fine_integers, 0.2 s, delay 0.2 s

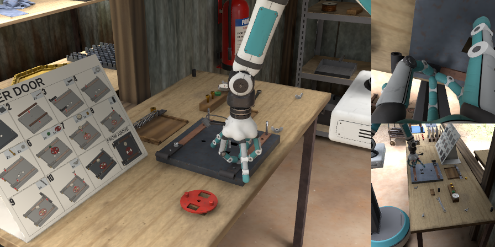R 421 146 44, 0 0 -100, -61 -80 0, 9, tips 0 -12 133, 105 -34 136, 7 11 133, -8 10 133, -107 -35 134. Base. Camera -25 1143 704, 48 -76 -44, -85 -52 -3
42096,14622,4350,29761,-10032,16,920,0,-1228,13281,10515,-3383,13591,728,1065,13279,-778,994,13257,-10705,-3502,13444,0,0,0

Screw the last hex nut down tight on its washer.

42096,14552,4269,31388,107,-1,1515,0,-1545,13287,10570,-3396,13650,957,1319,13299,-993,1312,13273,-10828,-3507,13425,-3,-1,-1
